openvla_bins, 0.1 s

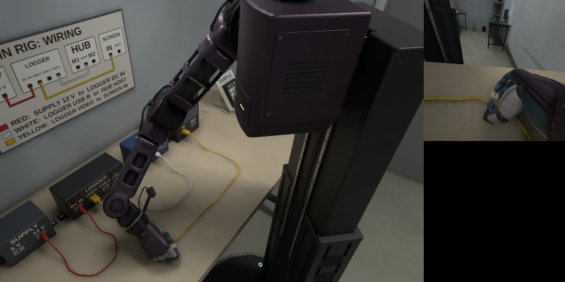R -101 289 804, 45 50 75, 51 55 -67, 16, tips 14 20 90, 14 59 92, 5 37 62, -8 34 56, -18 33 50. Base. Camera 730, 0 -78 -63

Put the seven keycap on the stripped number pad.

128 128 128 128 128 128 52 128 128 128 128 128 128 128 128 128 128 128 128 128 128 128 128 128 128
